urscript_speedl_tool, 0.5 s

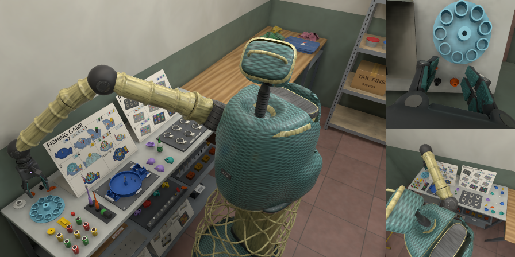R -685 1078 911, 8 99 -8, -72 0 -69, 62. Camera 1137, 2 61 79, 100 -3 0

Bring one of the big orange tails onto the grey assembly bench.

speedl(in_tool([-0.002, -0.015, -0.006, 0.02, -0.06, 0.35]), a=5)
rq_move(147)
